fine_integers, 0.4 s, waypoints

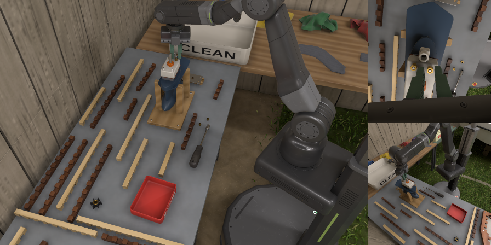R 635 22 272, 0 0 -100, -77 -63 1, 16. Base. Camera -104 866 1115, 43 -52 -74, -77 -64 0
63508,2231,27155,28330,-13444,-18,1606,0,0,0

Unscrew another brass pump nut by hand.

63468,2247,26283,27047,-16009,10,6,-2,-2,0
